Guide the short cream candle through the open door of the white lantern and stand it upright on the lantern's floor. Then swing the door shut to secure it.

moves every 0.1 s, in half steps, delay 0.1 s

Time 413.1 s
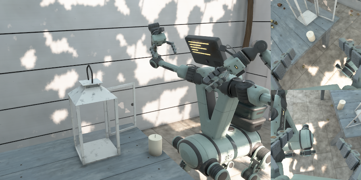C517 R545560610523568430403517485116e539586704 L571571484426565516520498598116e669596457

hold
L496506500
L491514501500498500500
L481528500500494500500
L467544500499492498500
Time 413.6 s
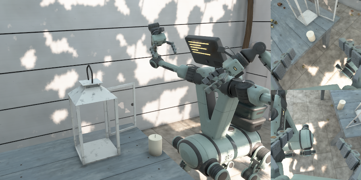C517 R545560610523568430403517485116e539586704 L569575484426565515518498598116e671595458

L455560500499488498500
L446572501500486500500
L443578503500486500500
L441580504499486498500
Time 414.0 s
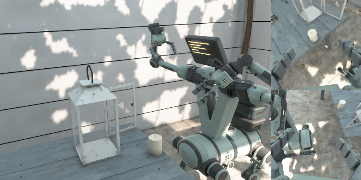C517 R546560610523568430403517485116e539586704 L557590484426566507509499600116e670597457

L442580501499486498500
L442580501499486498500
L441580499499484498500
L438578499499484498500
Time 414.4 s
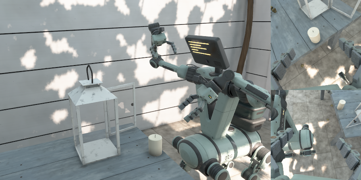C517 R545560610523568430403517485116e539586704 L544607484427568499498499600116e658606454

L442570498500486500500
L450560498500488500500
L461546498498490501500
L473528498498494501500
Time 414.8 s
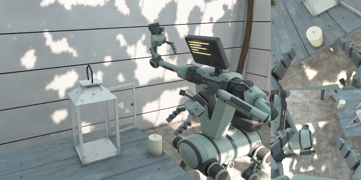C517 R545560610523568430403517485116e539586704 L533621484427568492489500599116e647615454

L486514497500496500500
hold
hold
L497500499500500500488
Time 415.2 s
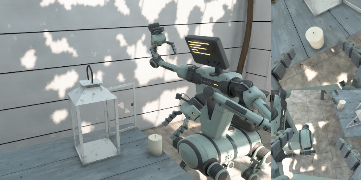C517 R545560610523568430403517485116e539586704 L532623484427568491487500599116e645616454

L492506498
L482516497
L467532497
L454546494
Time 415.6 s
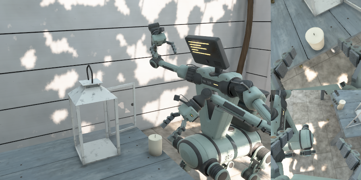C517 R545560610523568430403517485116e539586704 L527626483427568491487500599104e642619455

L451548493
L456540494500500500466
L466530495
L477520498498500501500
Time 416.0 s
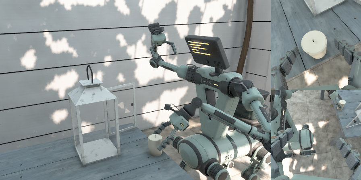C517 R545560610523568430403517485116e539586704 L518635482428569491487500599088e635625457

L490510499
hold
hold
L500500500500500500478
hold
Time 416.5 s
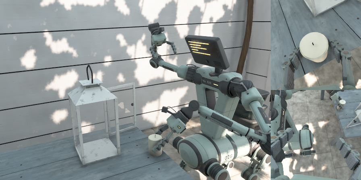C517 R545560610523568430403517485116e539586704 L517637482427568491487500599070e634626457

hold
hold
hold
hold
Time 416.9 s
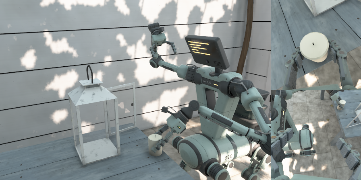C517 R545560610523568430403517485116e539586704 L517637482427568490487500599058e634626457

hold
hold
L499490503500498500500
L494478506500494500500
L479464515500490500500e453496504
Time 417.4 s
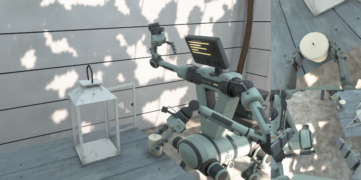C517 R545560610523568430403517485116e539586704 L516636482428568490486500599058e632625457

L463460528500486500500e422496511
L443474545500482500500
L428490559500480500500
L423498565501480502500
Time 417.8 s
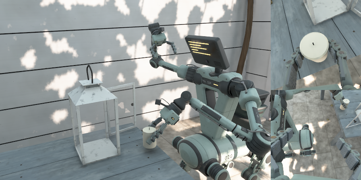C517 R545560610523568430403517485116e539586704 L507629490430569481475500597058e611626462

L426498563499482503500
L433500556498484501500
L442500548500486500500
L461500532501490502500
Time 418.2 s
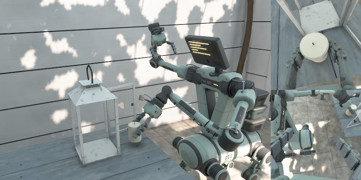C517 R545560610523568430403517485116e539586704 L491630502433569472462501592058e590626474

L477498519
L491500508
L497500502500500500500
hold
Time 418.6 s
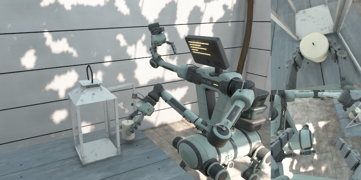C517 R545560610523568430403517485116e539586704 L486630506433568470459500591058e586626477

hold
L492500495
L482500490
L463502483
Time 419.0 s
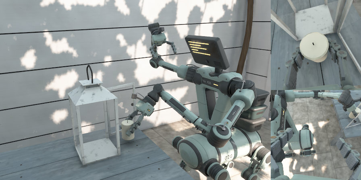C517 R545560610523568430403517485116e539586704 L485630505434568470458500591058e586626477

L445504476
L433504469
L426502464
L421500464
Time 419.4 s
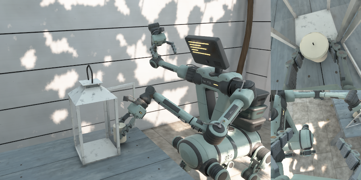C517 R545560610523568430403517485116e539586704 L472631500434569470458500591058e580622481

L421500464
L428500467
L437502471
L454506479
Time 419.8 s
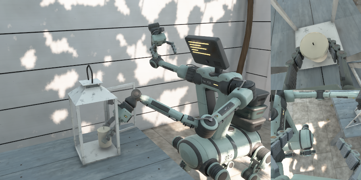C517 R545560610523568430403517485116e539586704 L456631492434569470458500591058e572617488

L473512486
L487514494
L494514499
hold
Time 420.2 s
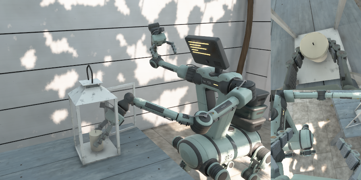C517 R545560610523568430403517485116e539586704 L450634489434568470459500591058e571617491

hold
L500502500500500500515
hold
hold
hold
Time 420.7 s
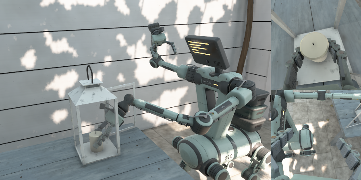C517 R545560610523568430403517485116e539586704 L450635489434568470459500591060e571617491

hold
hold
R499500498500500500460 L501500502
R493504493500500500460 L510498505
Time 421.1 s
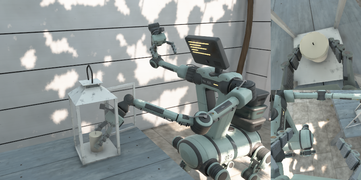C517 R545560610523568430403517485116e539586704 L450635490434568470459500591073e571617491

R484510486501502502460 L522498510
R469518472504504502500 L545496519
R455526458505504504500 L566494530
R443534446505504504460 L582494536
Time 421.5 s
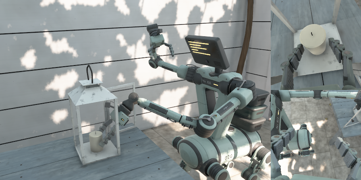C517 R539564604520570432402516487099e536586700 L460634494433568470459500591073e576621485

R434538440504506507460 L591492540
R430540437504508507460 L596488537
R430538437506508506460e468492461 L599486526501500497540
R429538436507506507460 L596482495501506494540
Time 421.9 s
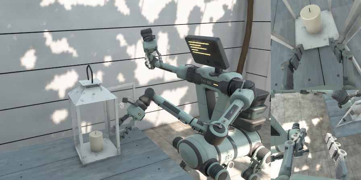C517 R524572591515573434401513492045e528585692 L480631501433568470459500591073e586625477

R429538436505506508460 L587476462504514491540
R429540436504508507469 L577470438504518491540
R429540438504508507500 L570470428504518491540
R429540436505508508500 L567470423503518489539
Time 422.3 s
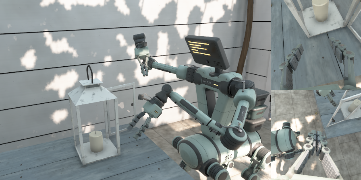C517 R509581577509577437400508497000e521585681 L498625490434572479470500595087e602623465

R432540436507508507500 L565470422503518489500
R434540435506508506500 L566468424502518492500
R439540432504508507500 L566470424502518492500
R453538435505506508500e481494446 L560472430502516492500
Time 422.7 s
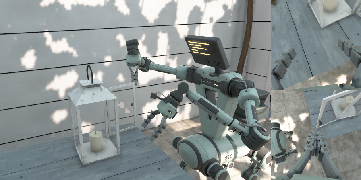C517 R494590562502580440400504502000e514586668 L512619473436576489484501599116e620618457

R468534442504506507500e486492455 L550474440503514493500
R485522457503506505500 L536482459501510494500
R500512474 L522490475
R504504488499502503500 L510496489499502498500
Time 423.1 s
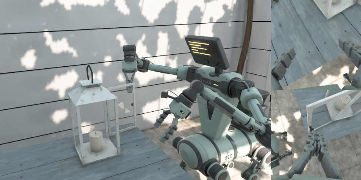C517 R490595553498582443400501505000e512585660 L521614464438578495492500600116e628614455

hold
hold
hold
hold
R500500500
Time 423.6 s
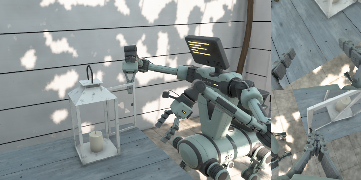C517 R491595552497582443400500506000e512585660 L521614463439579495492500600116e628614455

R504500495
R510500486
R520500471500502500500
R530502453500508500500
R540500435500514500500
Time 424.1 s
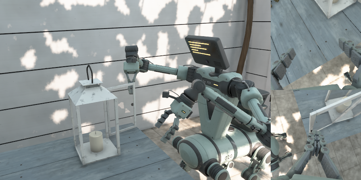C517 R494596548496582443400500507000e511583656 L521614464439579495492500600116e628614455

R544500419500522500500
R537500408500526500500
R530500404500526500500
R514500402500526500500
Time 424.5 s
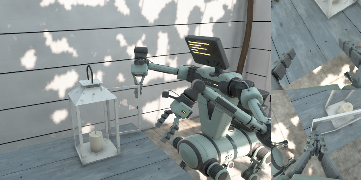C517 R502596529487582445403500524000e510577639 L521614463439579495492500600116e628614455

R503500399498526501500
R490500400498526501500
R475500403498526501500
R461500407498526501500
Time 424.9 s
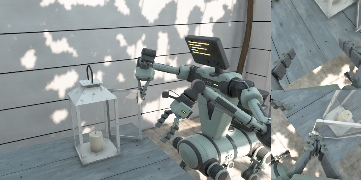C517 R502596507476582449409500542000e514572617 L521614463439579495492500600116e628614455

R450500413498526501500
R447500427498524501500
R450500446498520501500
R460498466498514501500
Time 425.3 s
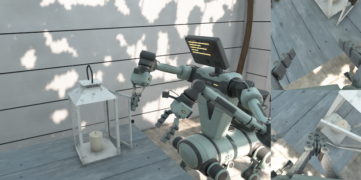C517 R492596490467583454419500558000e523570597 L521614463439579495492500600116e628614455

R475498483498508501500
R486500492498504501500
R488500496498504501500
R491500494
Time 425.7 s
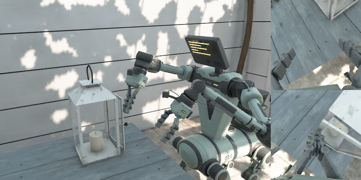C517 R487596486464582456423500563000e525570593 L521614463439579495492500600116e628614455

R492500495
R493500497500502500500
R494500499
R496500498
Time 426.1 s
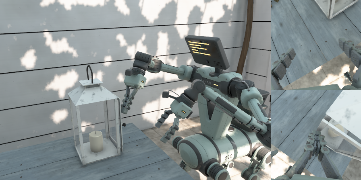C517 R486596485464582456423500564000e526570591 L521614463439579495492500600116e628614455

R496500498500502500500
R495500496
R495500496
hold
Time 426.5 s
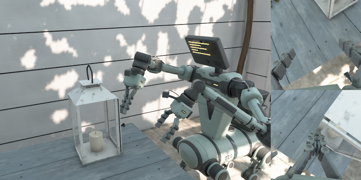C517 R485596484463582457424500565000e527570590 L521614463439579495492500600116e628614455

hold
R508498505
R522494512498500501540
R542486526498500501540
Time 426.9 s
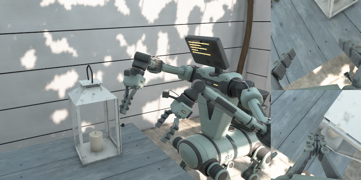C517 R486595485463582456424500565000e526570592 L521615463439579495492500600116e628614455

R558482539500500500540
R565474556502500499540
R564470569502500499540
R556472571502500499540
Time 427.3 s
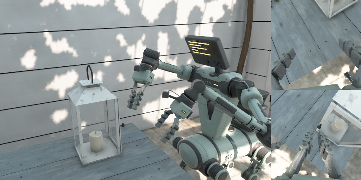C517 R498591495462581456424500565029e521566605 L521615463439579495492500600116e628614455

R546476563502500499540
R533482545502500499540
R520488528502500499540
R510494513502500499538
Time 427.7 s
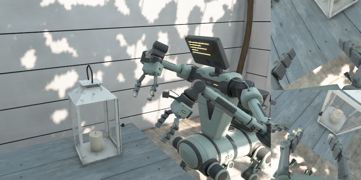C517 R507586507462581456424500565086e519563614 L521614463439579495492500600116e628614455

hold
hold
hold
hold
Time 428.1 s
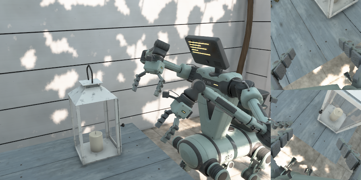C517 R508586508462582456424500565116e519562614 L521614463439579495492500600116e628614455

hold
hold
hold
hold
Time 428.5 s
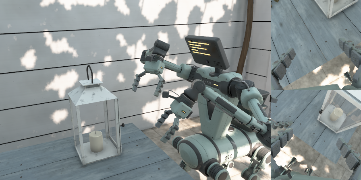C517 R508586508462582456424500565116e519562614 L521614464439579495492500600116e628614455

hold
hold
hold
hold
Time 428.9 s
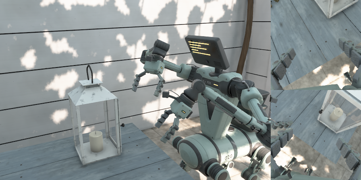C517 R508586508462582456424500565116e519562614 L521614464439579495492500600116e628614455

done
